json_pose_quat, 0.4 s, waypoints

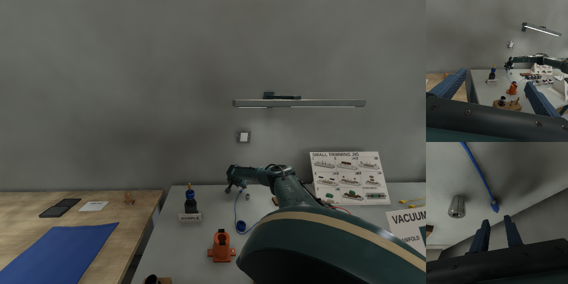R 428 -762 55, 8 -61 -79, 99 13 0, 27. L 383 111 400, 28 -96 -7, -96 -28 -3, 110. Base. Head -51 18. Camera 88 -72 594, 60 -74 -32, -78 -63 0
{"right": {"position": [0.428, -0.762, 0.055], "rotation": [0.245, 0.624, 0.711, -0.213], "gripper": 0.027}, "left": {"position": [0.383, 0.111, 0.400], "rotation": [0.402, 0.578, -0.448, 0.551], "gripper": 0.110}, "base": [0.000, 0.000, 0.000], "head": [-0.888, 0.321]}

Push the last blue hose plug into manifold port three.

{"right": {"position": [0.429, -0.765, 0.013], "rotation": [0.254, 0.624, 0.704, -0.225]}, "left": {"position": [0.383, 0.111, 0.399]}}
